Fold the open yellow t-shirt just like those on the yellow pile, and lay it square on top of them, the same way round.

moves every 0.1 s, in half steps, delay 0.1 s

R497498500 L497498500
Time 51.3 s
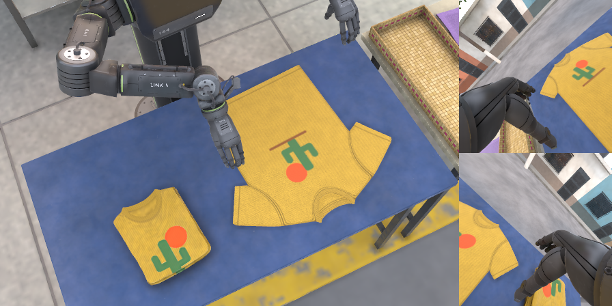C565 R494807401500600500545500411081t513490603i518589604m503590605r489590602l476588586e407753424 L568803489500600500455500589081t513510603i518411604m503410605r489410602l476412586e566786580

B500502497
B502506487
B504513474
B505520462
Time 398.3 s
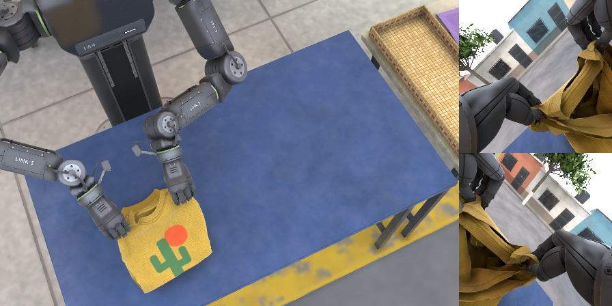C565 R425824352523594475563466430001t513527604i518541605m503540607r489538602l477539592e333758392 L459824371511594468471534590000t513469604i518458605m503461606r489462602l476460591e490814466

R483510528503500503500 L483508528
R480512531 L481514532504500501500
R481518532503500503500 L479518532
R481520532503500503500 L480520531504500501500e466532525
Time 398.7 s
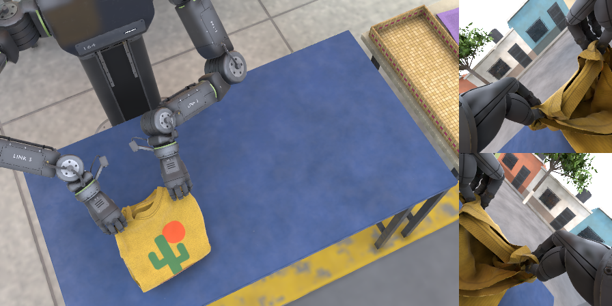C565 R423825356522595476564468430001t513527604i518541605m503540607r489538602l477539592e331758393 L456826375510594469471533590000t513469604i518458605m503461606r489462602l476460591e489816468

R483524528503500503500 L483522528504500501500e460536528
R483526525503500503500 L486526525504500501500e466532525
R487530524503500503500 L487530524
R487532521504500504500 L487534521504500501500
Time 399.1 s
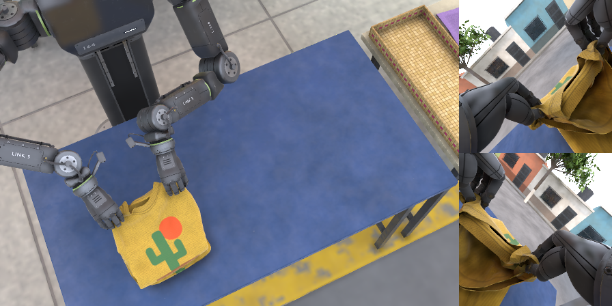C565 R420829360521595478564470429001t513527604i518541605m503540606r489538602l477539592e329760394 L453830380509595471471530591000t513469604i518458605m503461606r489462602l476460591e484821472

R490532518 L490532518
R491528514503500503500 L491530514
R494524511 L494524511503500500500
R494518508 L497518508
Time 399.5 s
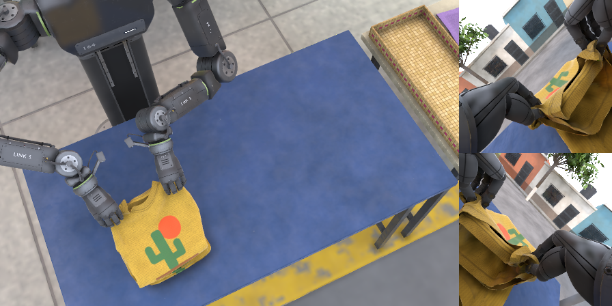C565 R418835363519596480565472429001t513527604i518541605m503540606r489538602l477539592e328763395 L451835383509596473471528591000t513469604i518458605m503461606r489462602l476460591e483823475

L499510507
hold
hold
hold
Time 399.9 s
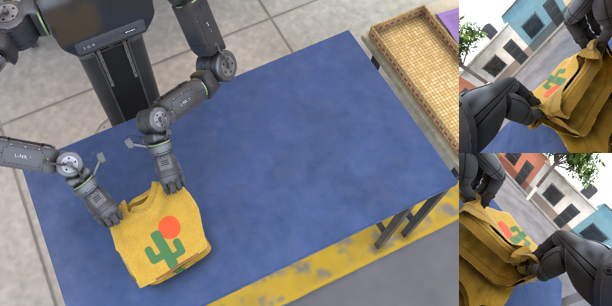C565 R417837364519596480565473429001t513527604i518541605m503540606r489538602l477539592e328764395 L450838384509596474471528592000t513469604i518458605m503461606r489462602l476460591e482824476

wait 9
R501502504 L500502503
R500506506 L499506504
R497510508501502501500 L499512507
R496514510e509504497 L497516508501500501500
R494520511 L496522510
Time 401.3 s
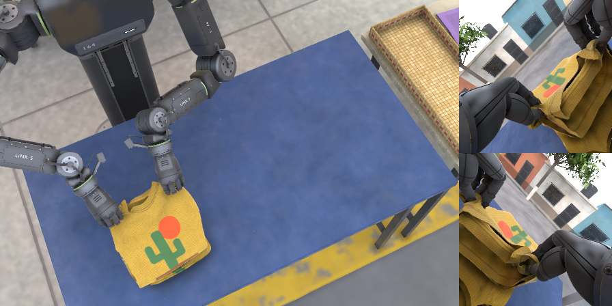C565 R417839365518596480564473428001t513527604i518541605m503540606r489538602l477539592e328765395 L450839384509596474471528592000t513469604i518458605m503461606r489462602l476460591e482824477

R494524511 L494526511501502501500
R493528513501502501500 L494528511
R494530514 L494528511501502501500
R496530513501502501500 L496530510
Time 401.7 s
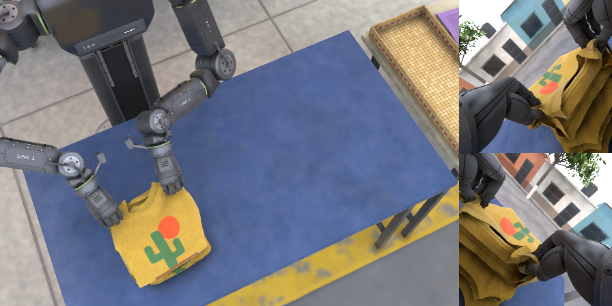C565 R415843366518596481564474428001t513527604i518541605m503540606r489538602l477539592e328767395 L449843385508596475471527592000t513469604i518458605m503461606r489462602l476460591e482825479

R497530511 L497530508501502501500
R496530510501502501500 L497530508
R496530510 L497530508503502500500
R497526508503502503500 L497526508
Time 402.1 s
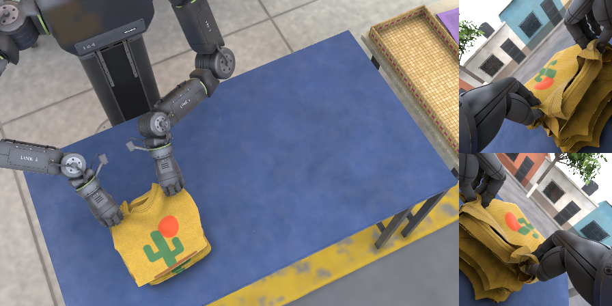C565 R415848368517597481563475427001t513527604i518541605m503540606r489538602l477539592e329770395 L449848386507597475472526592000t513469604i518458605m503461606r489462602l476460591e481826481

R499522507 L499524507
R499518507 L499518504
R499514504 L500514503
hold
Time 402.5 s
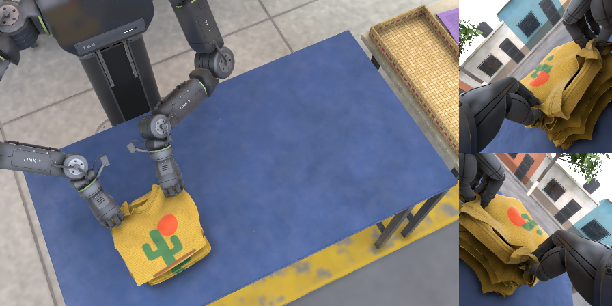C565 R414852369516597482563476426001t513527604i518541605m503540606r489538602l477539592e330773395 L448853387507597476472525593000t513469604i518458605m503461606r489462602l476460591e481827482

L500504503501500501500
R500504503
Re507496496
Li495526484
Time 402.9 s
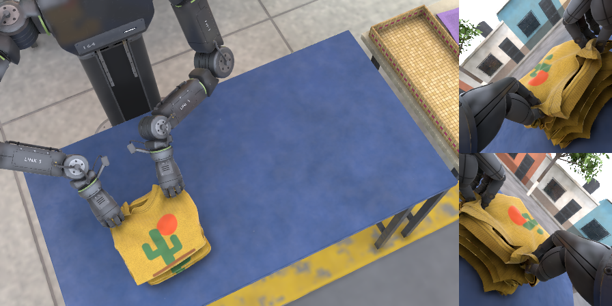C565 R414853369516597482563476426001t513527604i518541605m503540606r489538602l477539592e330773395 L448854387507597477472524593000t513469604i518458605m503461606r489462602l476460591e480827482

hold
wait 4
R499502504i496475485 L500500503
R497502506t504535482i497484491m501493494r500505501l499504501 L500500506t504468482i497517491m501506495r500495501l499496501
R497502506501500501500t501513495i499503499m500508498r499512501l497515501 L499500507t501491495i499498499m500491499r498485502l498485502e507496499
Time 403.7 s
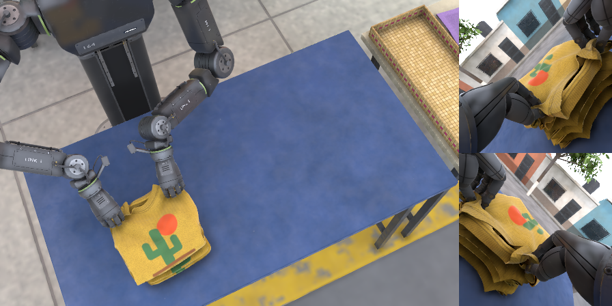C565 R414853369516597482563476426001t513527604i518541605m503540606r489538602l477539592e330772395 L448854387507597477472524593000t513469604i519458605m503461606r489462602l476460591e480827482

R497502508t499493500i500519500m499519499r499523501l497523501 L497500508501500501500t500512500i500482500m500479500r499478501l500480501e506496497
R497500508t499488501i500519501m499516500r499521500l500518500 Lt500518501i499481500m500482500r499480500l501481499
R499500507501500501500t499484501i499520499m498517500r501512499l502509499 L499498507t500521502i499480499m500482500r501489499l502489499
R499498507t499491500i499510499m499508500r501505498l502505499 L499498507503500500500t500510500i499491499m500489499r502495499l501494499
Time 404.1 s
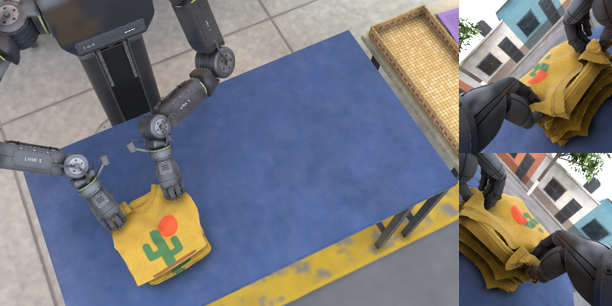C565 R413853370515597482563477426019t513524604i518555605m504556605r488558604l474559593e330772395 L447854388506597477472523593018t513475604i518445606m503444605r488442603l476441593e481827482

R499498507501500501500t500497500i500503500m500503500r501501499 L497498508t500505500i500498500m500496500
R497496508501500501500i500499500l501503499 L497498508m500501500
Rt500501500 L496498507
R497496506501500501500 L497498506501500501500t500494500m500499500r500503500l500503500
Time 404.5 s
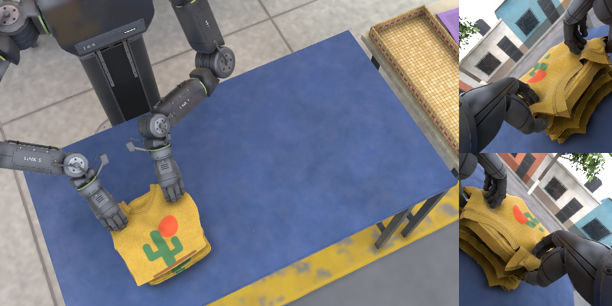C565 R413853371514598483563478426036t512515604i518564605m503563605r489563602l477564592e330772395 L447853389506597479472522593037t513485604i518436605m503436605r490437602l477435592e481827482

R497498506501500501500i500499500 L499498507t500488499i500503500m500500499
R499498507 L499498507t501484497i500506499m500502500r500503500
R499498507501500501500 L499498507t501489498i500505499r500503500l500502500
Lt500496499m500503500r500503500l500503500
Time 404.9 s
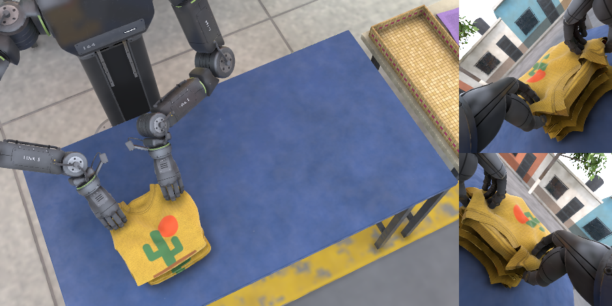C565 R412853371514598484564479426034t513516604i517562605m504563605r489563602l477565592e329772395 L446853390506598479472521594025t513476604i518440605m503437604r490440602l477438592e481827483

R499498504 Lt500501501r500504500l500504500
Lt499503501i500499500m500501500
L500500503t499504501
Lr500501500l500501500
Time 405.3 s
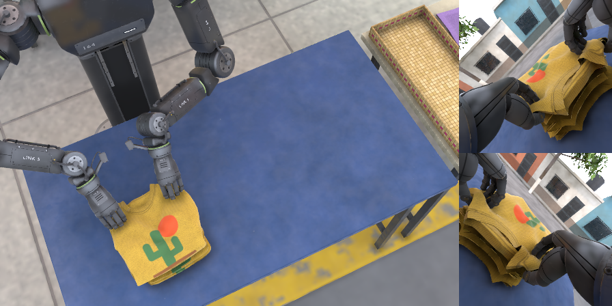C565 R412853372513598485564480425034t513516604i517562605m504563605r489563602l477565592e329771395 L446853390506598479472521594019t513472603i518442605m503439605r490444602l477442592e481827483

hold
Lt500502501i500499501
L500498503
Le536476473
L499498501r500501500l500501500e567448451
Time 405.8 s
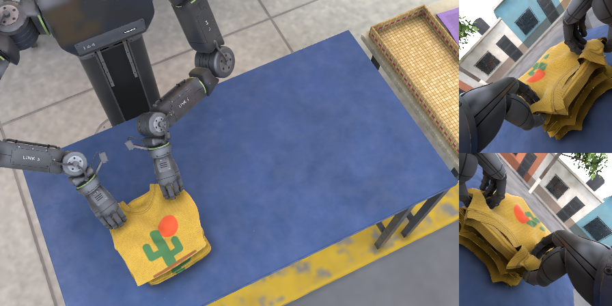C565 R412853372513598485564480426034t513516604i517562605m504563605r489563602l477565592e329771395 L446853390506598479472521594024t513476604i518440605m503439605r490444602l477443592e481827483

L501498501i500501500m500501500e585424433
Le581410426
Lr500501500e571402424
Ll500501500e557396421
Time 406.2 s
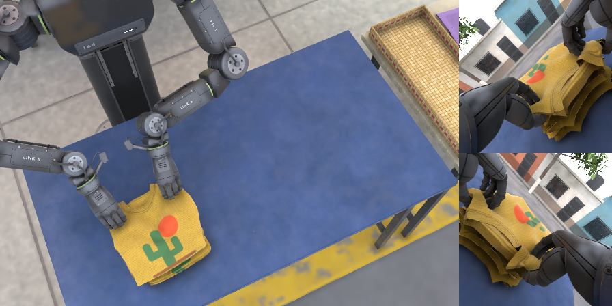C565 R412853372513598485564480426034t513516604i517562605m504563605r489563602l477565592e329771395 L446853390506598479472522594024t513477604i518441605m503440605r490445602l477443592e493817473

Le543390421
L503498503503500500500e529386421
Le512382421
Le498378421
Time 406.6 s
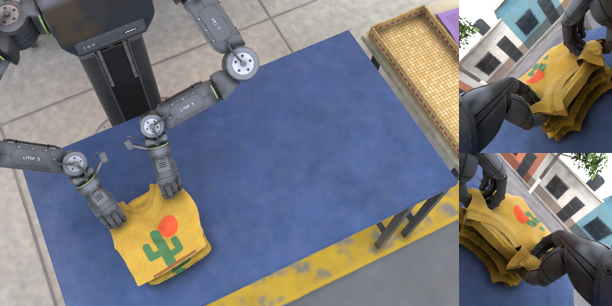C565 R412853372513598485564480426034t513516604i517562605m504563605r489563602l477565592e329771395 L446853390506598479472522594024t513477604i518441605m503440605r490446602l476444592e501799460

R500498503t500497500i500503500m500503500r500503500l500503500 L501498504e485390431
R499494507501500501500 L501496507504500501500t500503500i500498500m500498500r500496500l500496500e486416452
R496490510503500503500 L499490510t500508500i500495500m500496500r500491500l500491500e490446473
R496486513504500504500 L497486511507500501500t500510500i500494500m500495500r500490500l500489500
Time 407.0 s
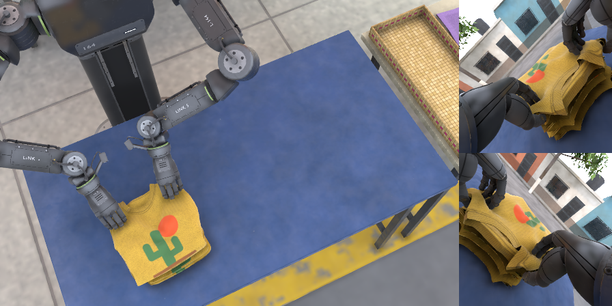C565 R412853372513598485564480425038t512514604i517564605m504565605r489565602l477567592e329771395 L446853390506598480472521594024t513477605i518441606m503440605r490445602l477444592e499781449

R496482513506500506500 L496480513508500503500r500492500
R496474510507498507500e490482501 L496474513511500503500
R496466507508498509500e489482503 L497466511511498503500
R496462507510498507500e490474501 L499462510511498503500
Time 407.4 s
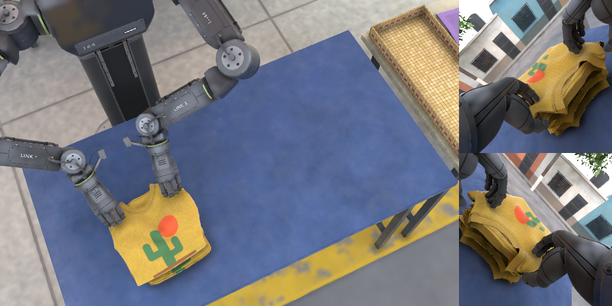C565 R411850374510599488564484425040t512513604i517565605m504566605r489566602l477567592e328769395 L445850392505599484472516595039t512486605i518435606m503435605r490435602l476433592e499776447

R496460504508498506500 L500462508510498504500
R496460504507498507500 L500462508510500504500
R497462503507498507500 L500462508508500503500e507466499
R496462504507498507500e493478501 L500460508508500503500e503450494
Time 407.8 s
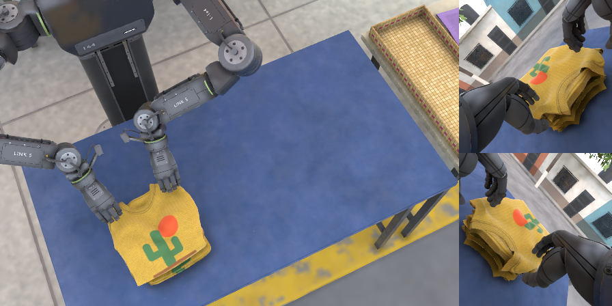C565 R410844374507600493566490425040t512513604i517565605m504566605r489566602l477567592e326764396 L445844394503600490471510595039t512487604i518435606m503435605r490434602l476433592e501772447

R497462503506498506500e490486504 L500462508508498503500e496444490
R497462503506500506500 L501462507508498503500
R497462503506500506500 L501464507507498501500
R497466503506498506500 L503466506507498501500e503468500
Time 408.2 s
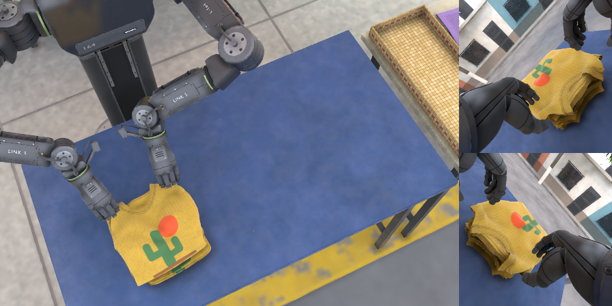C565 R409838375503600497566496425040t512513604i517565605m504566605r489566602l477567592e325760396 L445838395501600495470505595039t512487604i518435606m503435605r490434602l476433592e501764446

R497472503504498504500e501484501 L503472506e499464499
R499478501e500484500 L501478504504500501500e494464497
R499484501501500501500e501486499 L501484504e496468499
R500490503501500501500e504494499
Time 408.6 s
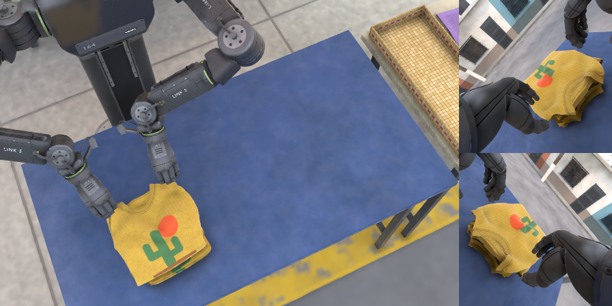C565 R409833375500600500567500426040t512513604i517565605m504566605r489566602l477567592e324757397 L445833395500600499469501595039t512487604i518435606m503435605r490434602l476433592e501758446

hold
hold
R501498501
hold
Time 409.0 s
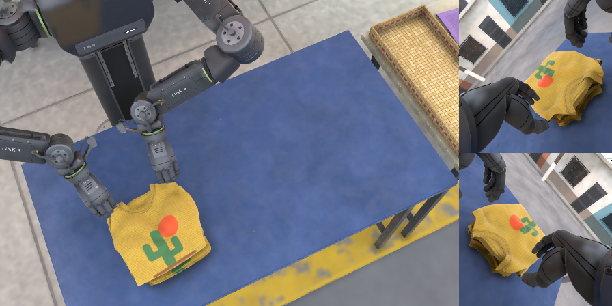C565 R409831375500600501567500426040t512513604i517565605m504566605r489566602l477567592e324756397 L445832396500600499469501595039t512487604i518435606m503435605r490434602l476433592e501756446

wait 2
L499498501
R499500499 L499498499 B499501501
R496500496 L496500493 B497502502
R493498490500502500500 L494500489 B495504502
R490496487 L492498486500502500500 B494505503
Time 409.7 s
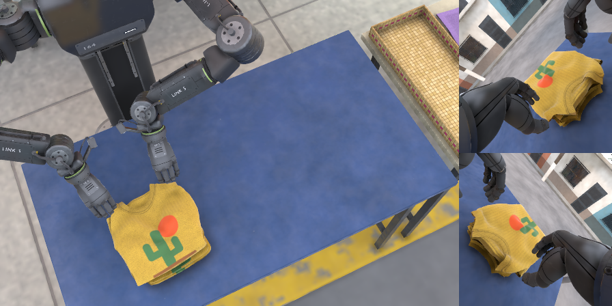C565 R409832374500600501567501426040t512513604i517565605m504566605r489566602l477567592e324756397 L445832395500600500469500595039t512487604i518435606m503435605r490434602l476433592e501756447

R487498482 L489498480 B493506504
R485498476500502500500 L486498474 B491506505
R482500470 L485498467500502500500 B490507506
R479498470500504500500 L482498465500504500500 B489508506
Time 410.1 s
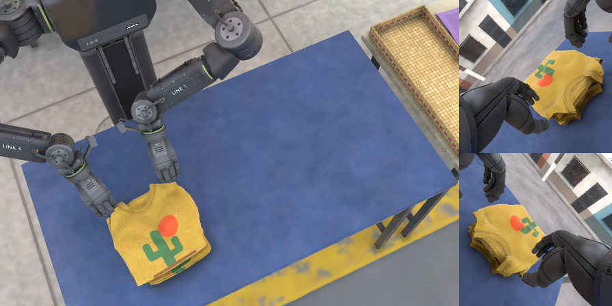C565 R409832375500600501567501426040t512513604i517565605m504566605r489566602l477567592e325756401 L445832396500600500469500595039t512487604i518435606m503435605r490434602l476433592e500756450

R478498469 L480498463 B488509506
R478498466499504501500 L479500462499504501500 B488510507
R476498464499504501500 L479498462499504501500e466502480 B488510508
R476498462499504501500 L479498459 B487510507
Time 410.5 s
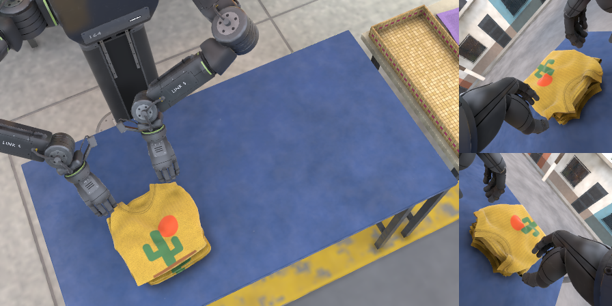C565 R409832375500600501567501426040t512513604i517565605m504566605r489566602l477567592e326756407 L445832396500600500469500595039t512487604i518435606m503435605r490434602l476433592e498757455

R475498460500504500500 L479498456500504500500 B487510507
R475498463500504500500 L478498457 B488509507
R476498464500504500500e499494501 L479498459499504499500 B488509507
R480498466e500492500 L482498462 B488508506
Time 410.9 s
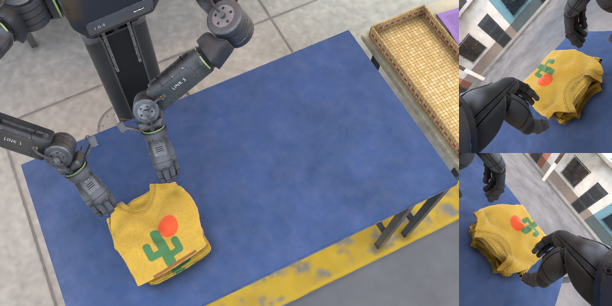C565 R409832375500600501567501426040t512513604i517565605m504566605r489566602l477567592e328755413 L445832396500600501469499595039t512487604i518435606m503435605r490434602l476433592e495758460

R482498470499504499500e499490501 L483498466499504501500 B489508506
R483498474e500496500 L483498472 B491507506
R485498476 L486500474499502501500 B492506505
R487498479499502501500 L489498477 B494505503
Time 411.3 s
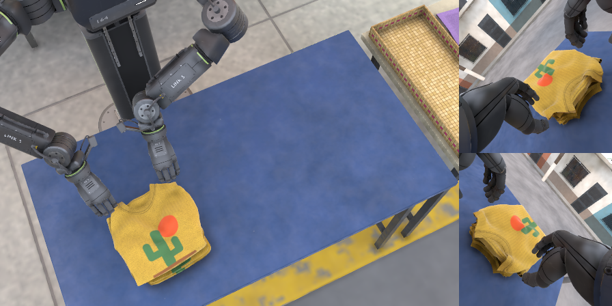C565 R409832375500600501567500426040t512513604i517565605m504566605r489566602l477567592e330754417 L445832396500600501469500595039t512487604i518435606m503435605r490434602l476433592e492759465

R487500484 L490500482499502499500 B495504502
R492500491 L494498489 B497503502
R496498496 L497498494 B498501502
hold
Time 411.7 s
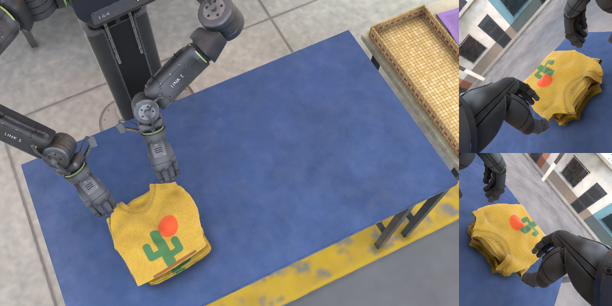C565 R409832375500600500567500426040t512513604i517565605m504566605r489566602l477567592e331754420 L445832396500600500469500595039t512487604i518435606m503435605r490434602l476433592e489760467

hold
hold
hold
hold
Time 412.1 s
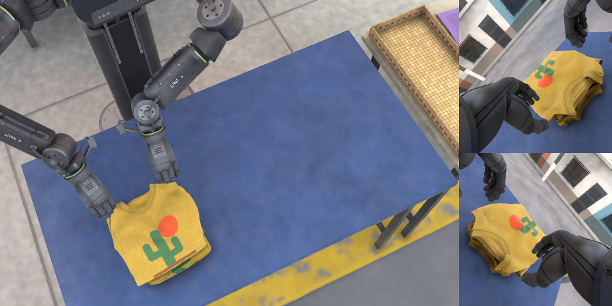C565 R409832374500600500567500426040t512513604i517565605m504566605r489566602l477567592e331754420 L445832395500600500469500595039t512487604i518435606m503435605r490434602l476433592e489760468

R501502504t500495500i500505500m500504500r500505500l500505500 L500502503t500503500i500497500m500496500r500497500l500496500
R503508503499500499500 L501508501497500500500e501522501
R504514501497500497500t500496500l500503500e500520497 L501514499496500499500i500497500e503532503
R504520501496500496500e499528499 L503520497494500497500e500536503
R506526503494500494500 L503526497493500499500e501542504
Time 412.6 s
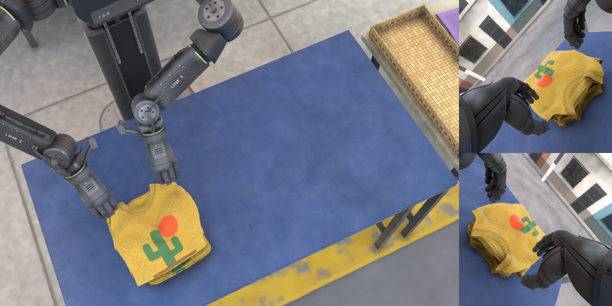C565 R409833374500600500567500426048t512509604i517570605m504569605r489570602l477572592e332755420 L445833395501600499469501595045t512489605i518432606m503431605r490432602l476429592e489763468

R506530503493500493500 L503530497492500497500e501548507
R504534501492500494500 L503534497490500499500e500558508
R506536500492500494500 L504536496490500499500e499556510
R506538500492500494500 L504538496490500499500e494552508
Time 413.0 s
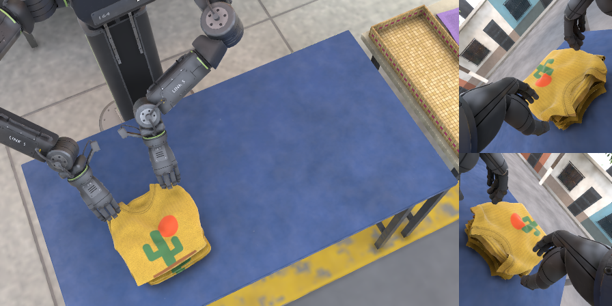C565 R410838374504600496567495426048t512509604i517570605m504569605r489570602l477572592e331760420 L446838394502600495469506595046t512490605i518432606m503431605r490432602l476429592e490770469

R504538501493500493500 L503538497492500497500e493552510
R501536501494500494500 L503536497492500497500e491554511
R501536501494500494500 L501536499492500497500e490556513
R503536500 L501536499e489556517
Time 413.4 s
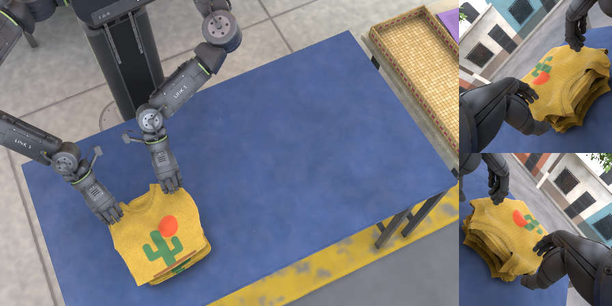C565 R411845374507599492567489426048t512509604i517570605m504569605r489570602l477572592e332765420 L446845393503599490469511595046t512490605i518432606m503431605r490432602l476429592e489779471

R503536500496500496500 L503534497493500499500e487554515
R501532501 L503532500e487544513
R500528503497500497500 L503528500e487538513
R500520503 L501522501497500500500e487532510
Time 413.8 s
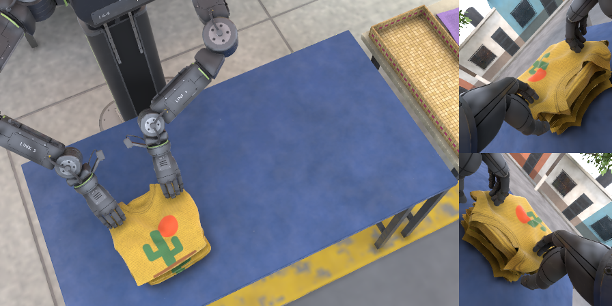C565 R411851373509599490567486427049t512509604i517570605m504569605r489570602l477572592e333770420 L446851392504599487470514594046t512490605i518432606m503431605r490432602l476429592e487788473

R500516503 L501516501e489526508
R501508501497500500500 Le493516504
L500504503499500499500
hold
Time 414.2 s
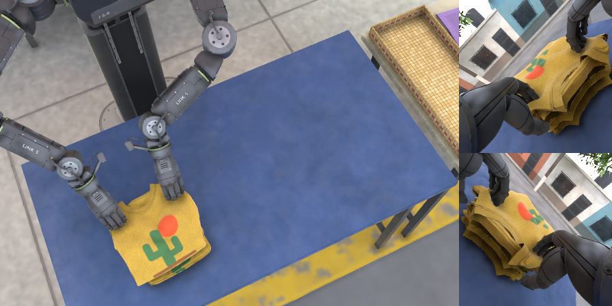C565 R411854373510599489567485427049t512509604i517570605m504569605r489570602l477572592e334772420 L446854391504599486470515594046t512490605i518432606m503431605r490432602l476429592e486792475

Rm499501500
hold
L501498501m500501501
Ri500500501
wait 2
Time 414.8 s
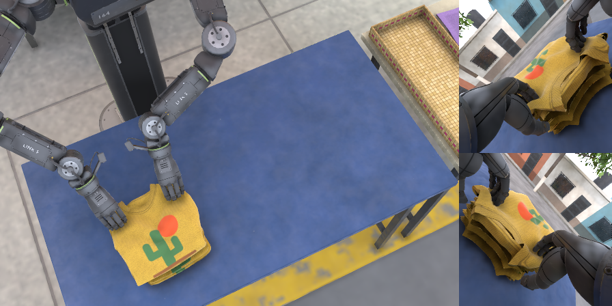C565 R411854373510599488567484427049t512508604i517570605m503570605r489570602l477572592e334773420 L447854391505599485470516594046t512490604i518432606m503432606r490432602l476429592e486793475

L501500501
Ri501500500
Rm500500501
Lm500499500
hold
L501498501
Rt500503500i500499499m500498500r500498500l500497500 Lt500498500i500502500m500503500r500502500l500502500
R503502500t500506500i500496499m500495499r500495500l500495500 L503500500t500495500i500505500m500505500r500505500l500505500
R504504499i500495500m500495500l500495500 L503502497m500505500e493512504
R507504496t500505500i500495500m500495500r500495500l500495500 L503502497t500495500i500505500m500505500r500505500l500505500e491516506
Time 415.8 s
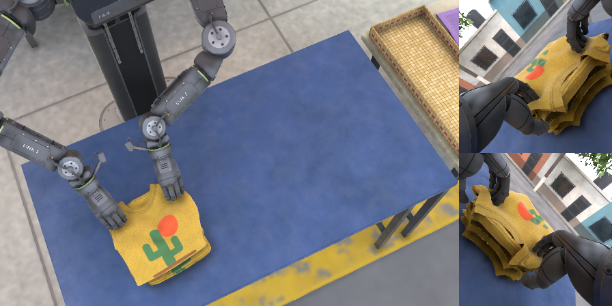C565 R411854373510599488567484427045t512511604i518568605m503568605r489569602l477569592e334773420 L447854391505599485470516594042t512488605i518433606m503434606r490433602l477431592e486793475

R507502496499500499500t500504500i500495500m500495500r500495500l500495500 L501502496497500500500t500496500i500506500m500505500r500505500l500505500e490518507
R506504494t500504500i500495500m500495500r500495500l500495500 L503502497t500496500i500506500m500505500r500505500l500505500e491518506
R506504494499500499500t500504500i500495500m500495500r500495500l500495500 L504504496497500500500t500496500i500506500m500506500r500505500l500505500e491516506
R507504496499500499500t500504500i500496500r500495500l500495500 L504504496497500500500t500496500i500507500m500506500r500505500l500505500e491516506
